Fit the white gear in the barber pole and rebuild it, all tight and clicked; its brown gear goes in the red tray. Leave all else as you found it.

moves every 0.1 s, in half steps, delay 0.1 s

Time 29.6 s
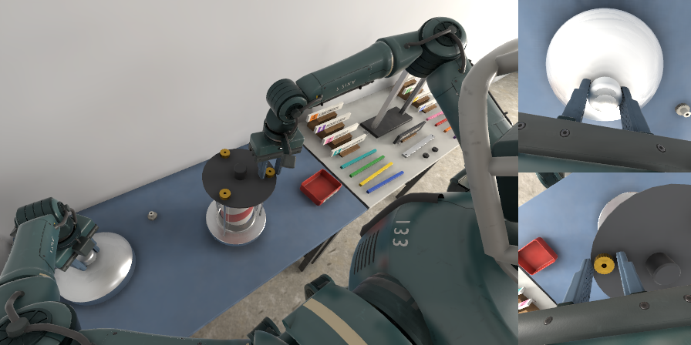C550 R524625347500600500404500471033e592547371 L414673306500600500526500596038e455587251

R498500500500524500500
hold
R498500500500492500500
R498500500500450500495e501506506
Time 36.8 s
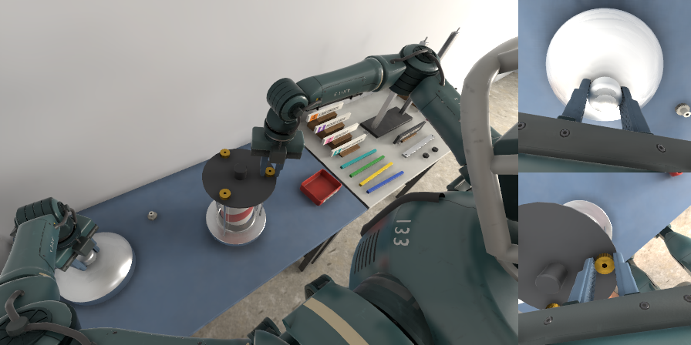C550 R524624347500600500597500525025e592563378 L414673306500600500526500596038e455587251

R500502500502384500500e500508502
R500500500502384500500
R500500500501382498500
R500498500500382498500
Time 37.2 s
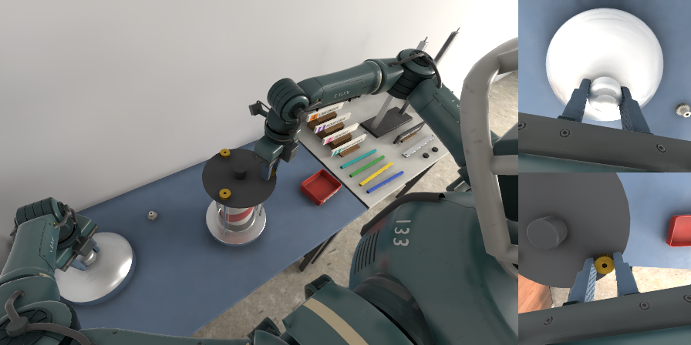C550 R524624347499600500542500591025e592566379 L414673306500600500526500596038e455587251

R500496500500384498500
R500496502502410500500
R500498500502458500500
hold
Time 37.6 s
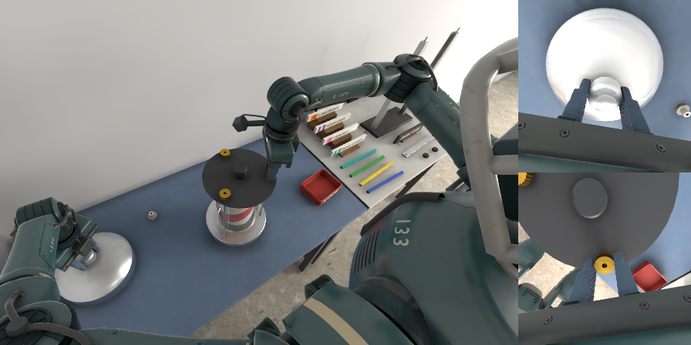C550 R524623347500600500480500598025e592568379 L414673306500600500526500596038e455587251

hold
R498500500500500500500
hold
hold
L500500500
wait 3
R502484500 L500500500500500500517
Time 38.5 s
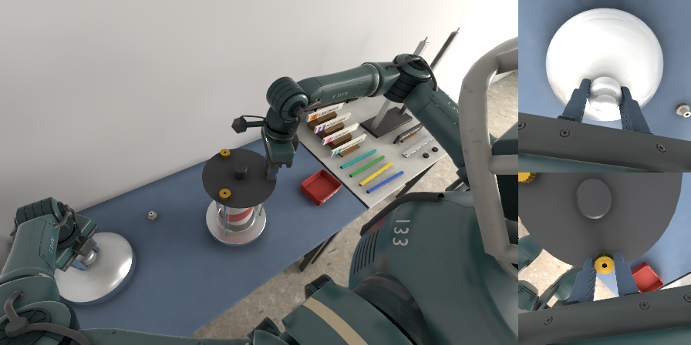C550 R524623347500600500480500598025e592568379 L414673306500600500526500596038e455587251

R502470500
R508466498500508500500
R516474496500518500500 L500496500
R533494490500526500500 L500474500
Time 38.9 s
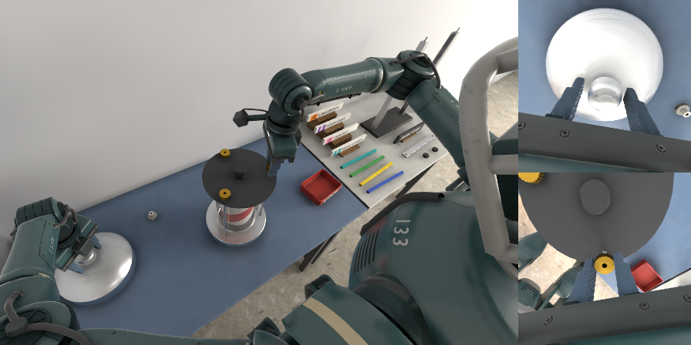C550 R525618347500600501485499599025e593564379 L414673306500600500526500596055e455587251

R548516487498530499500 L502448500
R562536483500532500500 L512426505500510500500
R566552482500534500500 L522416513500522500484
R562564483500534500500 L539420528500530500500
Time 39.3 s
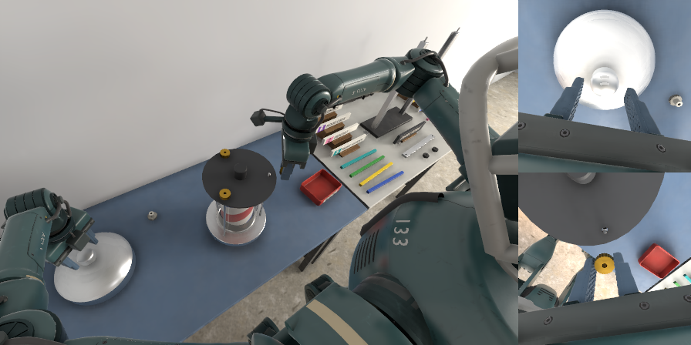C550 R536622344500600501508499600025e602567383 L416660307500600500532500595055e454580246

R552572486500534500500 L554430539500534500500
R542578488500534500500 L566438546498534500500
R533582492500534500500 L574446550498534500500
R525586494500534500500e509538504 L576452554500534500500e503470522
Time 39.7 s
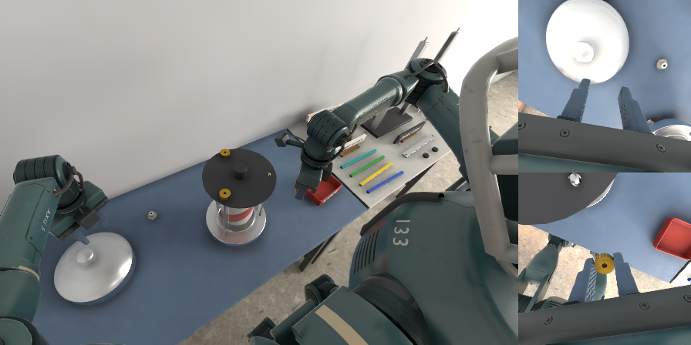C550 R547639341500600501533500594025e607575385 L429645315500600500554500584039e455575247

R519588495498534500500 L578456553500532498500e504472528
R514590497500534500500 L581456555500532498500
R510592500500534500500 L581460555500532500500
R506594499500534500500 L579460555500532500500
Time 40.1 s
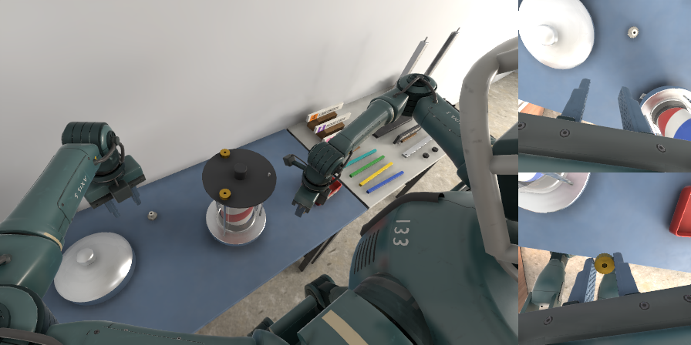C550 R551659339500600500557500582025e607586385 L446635327500600500574500567039e456569254

R502596500500534500500 L581460555500532498500
R500596502500534502500 L581460557500532498500
R500592502500532502500 L581462555500532500500e520474557
R500576500500524502500 L581460555500532500500
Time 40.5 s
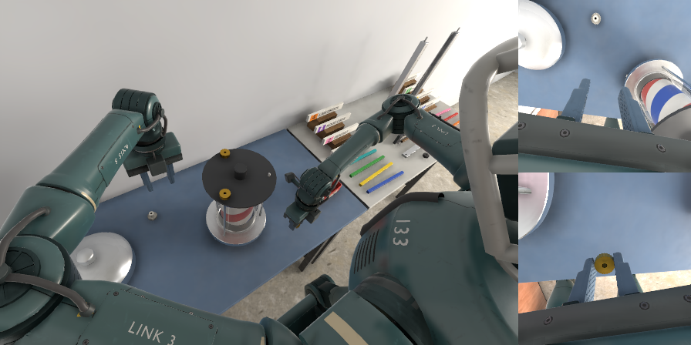C550 R552680339500600500576500565025e607600383 L464626339500600500588500547039e459565266

R500556500500514500500 L581462555500532500500
R500534500500506500500 L581466555500534500500
R500520500 L581470555500534498500
R500510500 L576478552500534498500
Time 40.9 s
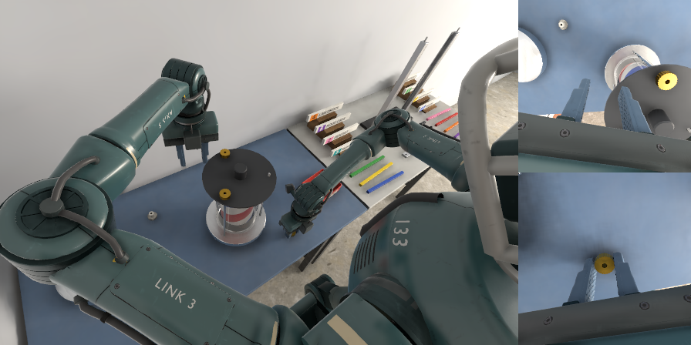C550 R552691339500600500582500557025e606605381 L482618351500600500597500523039e466561280

L564490546502532500500
L543506533502526500500
L525516517500520500500
L510514508
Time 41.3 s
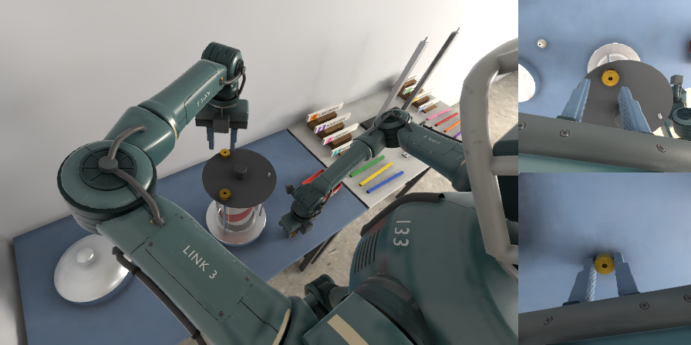C550 R552691339500600500582500557025e606605381 L494617360500600500600500503039e470561288

hold
hold
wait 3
L498500500
hold
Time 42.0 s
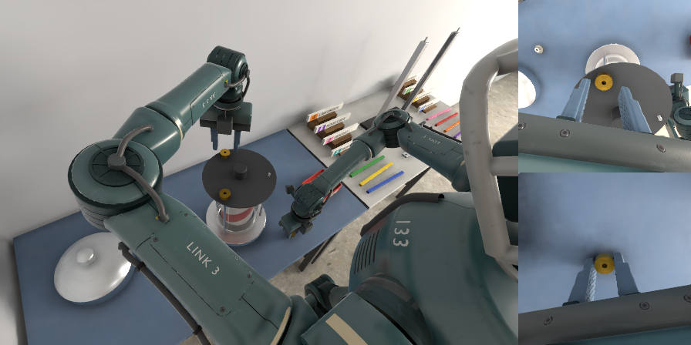C550 R552691339500600500582500557025e606605381 L495618360500600500600500499039e471562289

hold
L497520503
L495538505e499512504
L495536505e499512502
L499522502500500500478e500504502
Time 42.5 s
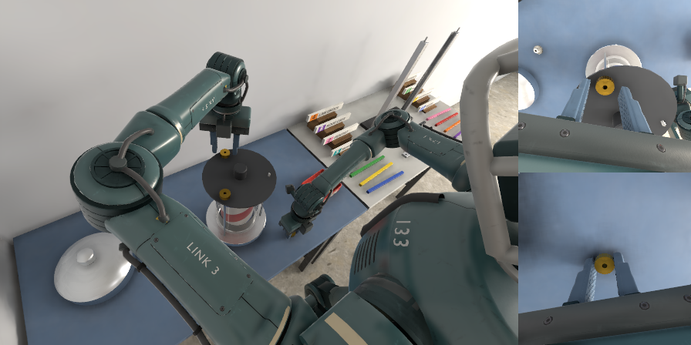C550 R552691339500600500582500557025e606605381 L494623361500600500600500499039e471564290

L500512500e500504500
L500504502e500502500
hold
hold
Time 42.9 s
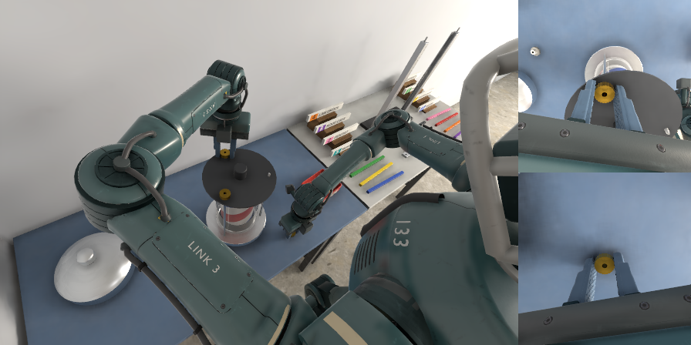C550 R552691339500600500582500557025e606605381 L495625361500600500600500499024e471564290

hold
L496502501500492500500
L496502501500452500490
L496502501502410500500
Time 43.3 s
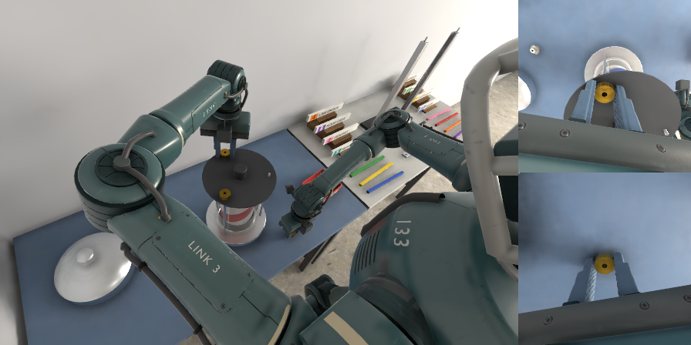C550 R552691339500600500582500557025e606605381 L495625361500600500600500506024e471564290

L496502501502390500500
L496502501500386500500e504486499
L497500503500386498500
L499500502501386498500
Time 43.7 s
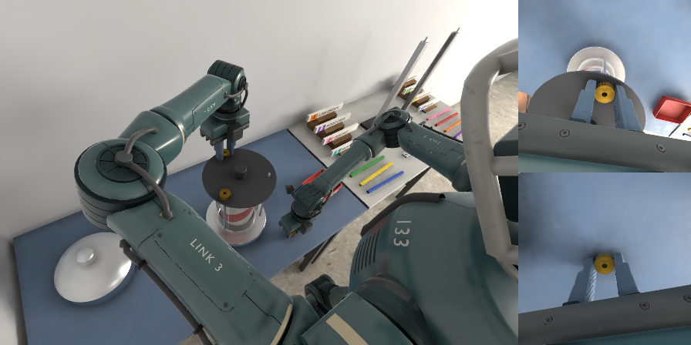C550 R552691339500600500582500557025e606605381 L495625361500600499556501583024e472562290

L499500502502386500500
L499500502502386500500e504482499
L499500502502386500500
L499500502502388500500
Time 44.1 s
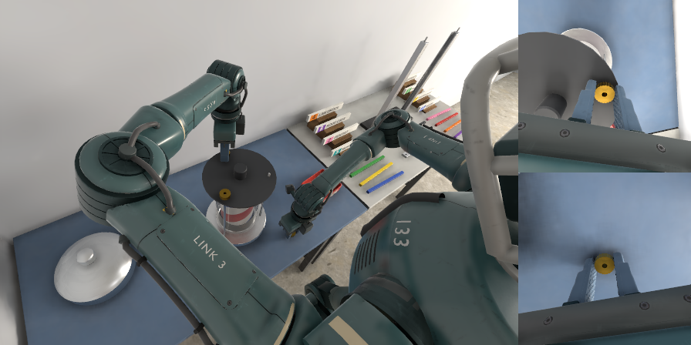C550 R552691339500600500582500557025e606605381 L495625361500600499473501596024e473559290

L499500502502388500500
L499500504502386500500e508482500
L499500504502386500500
L499500504502386501500
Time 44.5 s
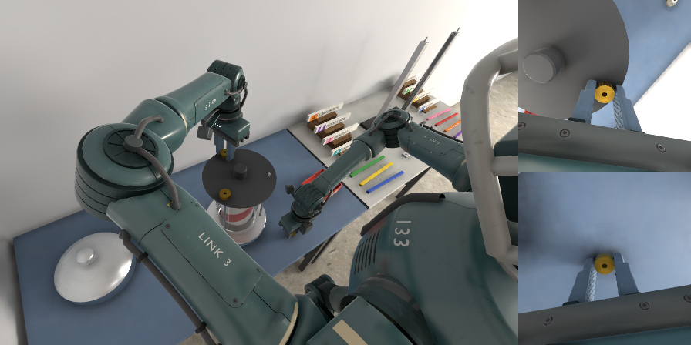C550 R552691339500600500582500557025e606605381 L495625361501600499409501542024e474556290

L499500504502386501500
L497500505502388500500e511478502
L497500505500388500500
L497500505500386500500
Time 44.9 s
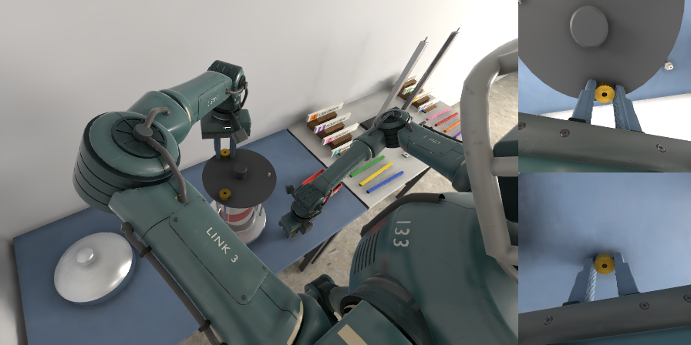C550 R552691339500600500582500557025e606605381 L495625361500600499409500459024e476552290

L497500505502386500500
L497500505502388500500
L497500505502386500500
L497500505502386500500e519472504
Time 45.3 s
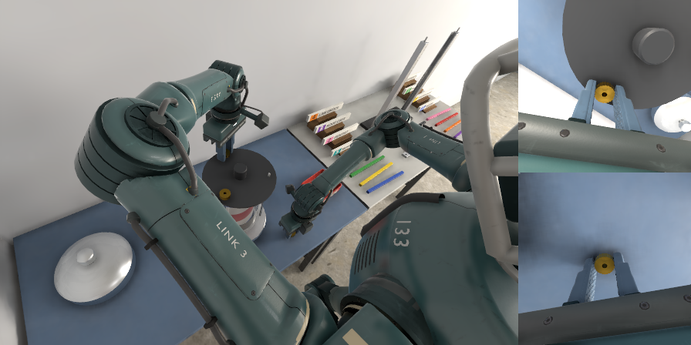C550 R552691339500600500582500557025e606605381 L495625361500600499473500404024e478548291

L497500505502386500500e511484502
L497500505500388500500
L499500504500388500500
L499500504500394500500
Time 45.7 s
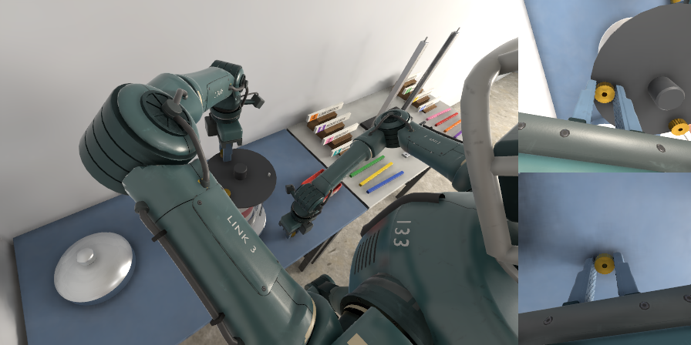C550 R552691339500600500582500557025e606605381 L495625361500600500555499416024e482544292

L499500502500434500500
L499500502500478502500
hold
hold
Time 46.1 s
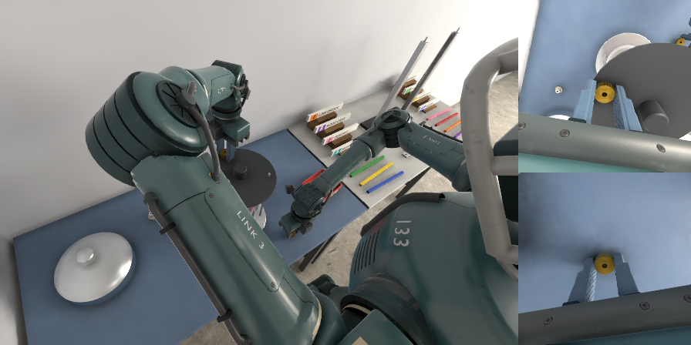C550 R552691339500600500582500557025e606605381 L494625361500600499577500436024e483543292

L499500502502500500510
L499500502502500500509
hold
L500502502
L500502502498508500500
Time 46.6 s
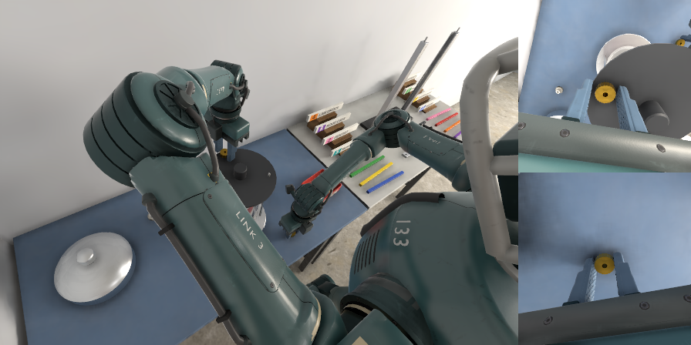C550 R552691339500600500582500557025e606605381 L494625361500600500577500436033e483543292

L498502500498550500500
L498502500500594502500
L498502500500614500500
L500500500500616500500
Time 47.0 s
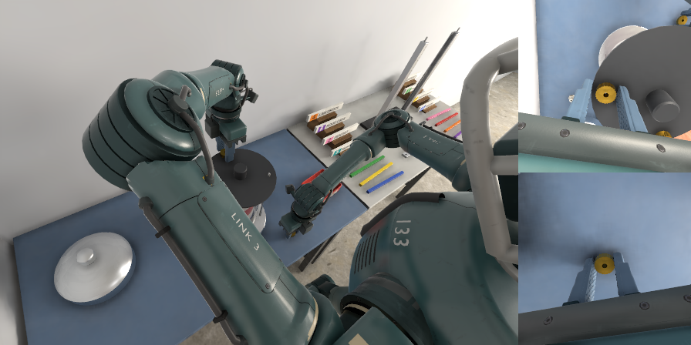C550 R552691339500600500582500557025e606605381 L494625361500600500539500408033e480546291

L500500500500616500500
L498502500500618500500
L498502500500618502500
L498502500500616502500
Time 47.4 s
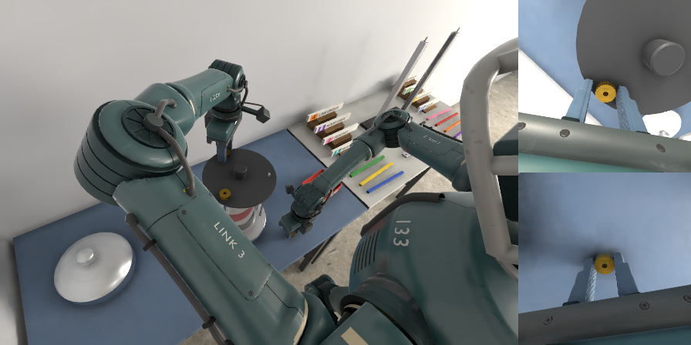C550 R552691339500600500582500557025e606605381 L494625361500600500452500412033e476552290

L500500500498616500500
L500500500498618500500e494514499
L498502500500618500500
L498502500500618500500
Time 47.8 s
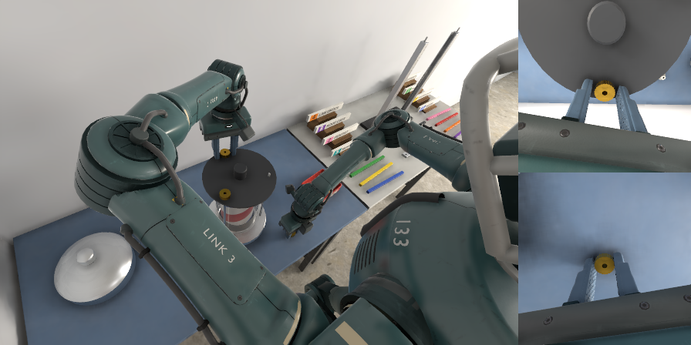C550 R552691339500600500582500557025e606605381 L494625361500600500402500482033e474555290

L499500502500616500500
L500500502500616500500
L500500500500618500500e496510499
L500502500500618502500
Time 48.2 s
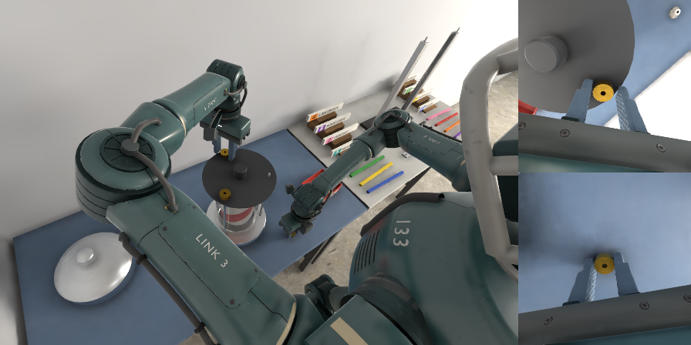C550 R552691339500600500582500557025e606605381 L494625361500600500424500565033e472559290

L498500500500618502500
L498502500498616500500
L498502500498616500500
L500502500498618500500
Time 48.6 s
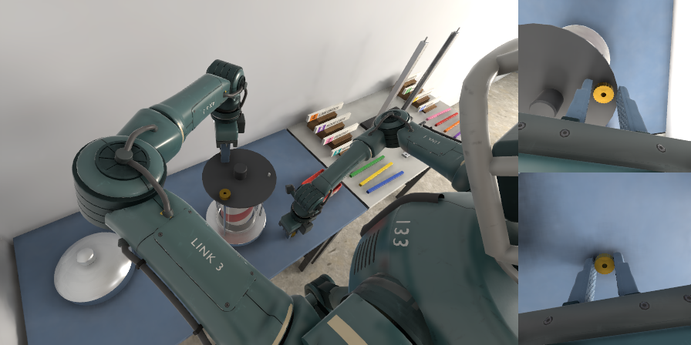C550 R552691339500600500582500557025e606605381 L494625361500600500504500600033e471562290

L500502500500618500500e498506500
L499500502500608500487
L499500502500568500500
L500502500500524500500
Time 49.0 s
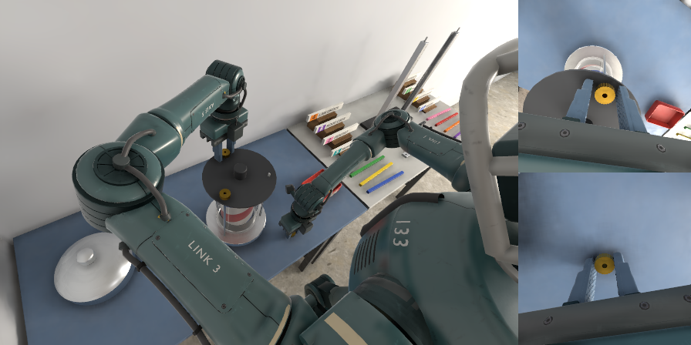C550 R552691339500600500582500557025e606605381 L494625361500600500575500566025e471564290

hold
L500502500498492500500
L500502500498450500495
L500502500500406500500
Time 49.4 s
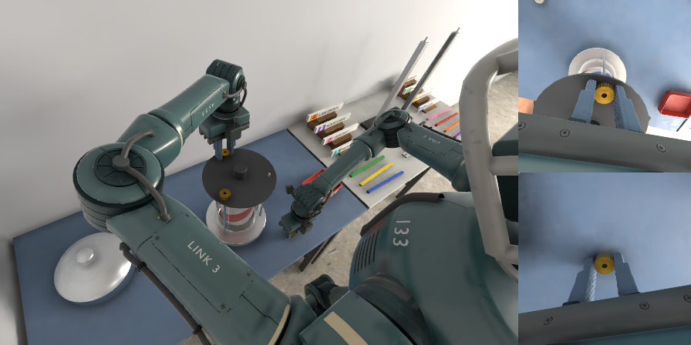C550 R552691339500600500582500557025e606605381 L494625361500600500577500564024e471564290

L500502500500386500500
L500502500500382500500e504484499
L500502502502382500500
L500502502502384500500
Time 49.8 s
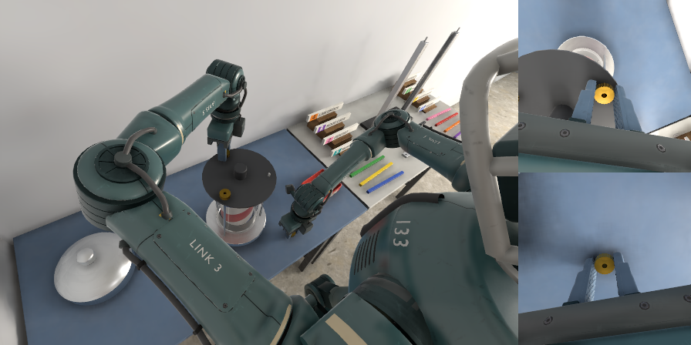C550 R552691339500600500582500557025e606605381 L494625361500600500497500600024e472561290

L501502504502384500500
L501502504502382500500e506482501
L501502506502382500500
L499502506502382500500
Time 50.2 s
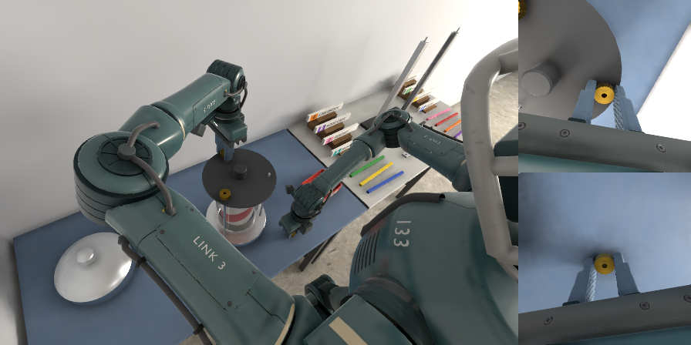C550 R552691339500600500582500557025e606605381 L494625360500600499421500561024e473558290

L499502506502382500500
L499502506502382500500e508480500
L498502509502382500500
L498502509502382501500
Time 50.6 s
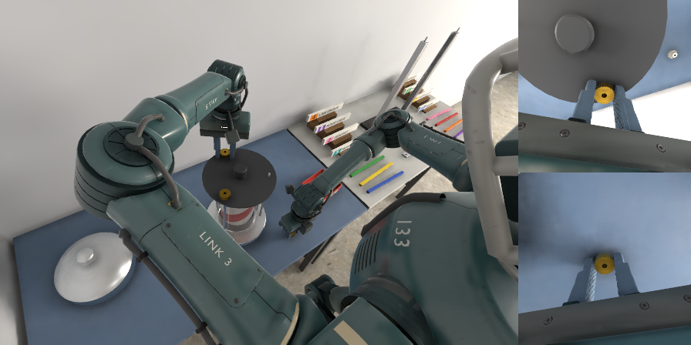C550 R552691339500600500582500557025e606605381 L495625360500600499403500476024e475554290

L496502507502382501500
L496500507502382501500
L496502507502382501500e515476501
L495502505502382501500
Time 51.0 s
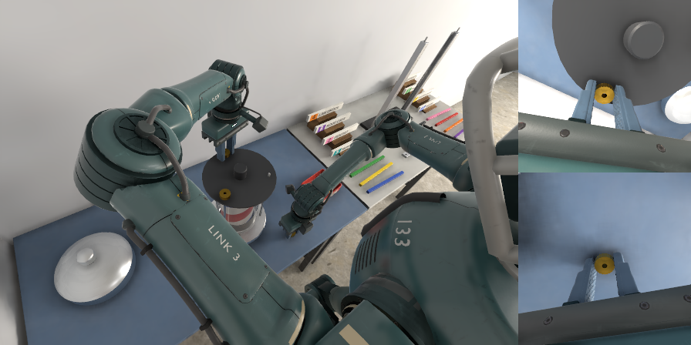C550 R552691339500600500582500557025e606605381 L495625360500600499458499409024e477550291

L495502505502382500500
L495502505502382500500
L495502503502382501500e521472503
L495502503500390502500
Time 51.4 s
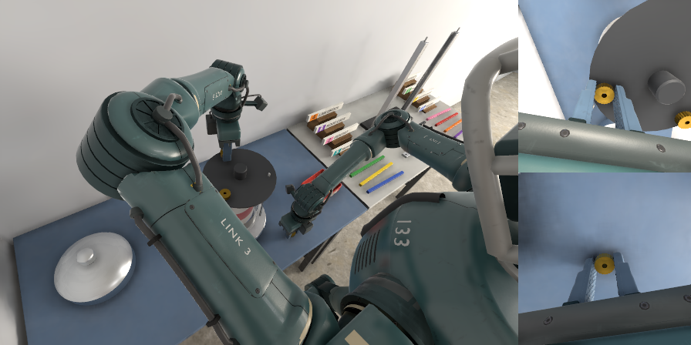C550 R552691339500600500582500557025e606605381 L495625361501600500545499411024e481545291

L496500501500432500500
hold
hold
L496502501500500500500
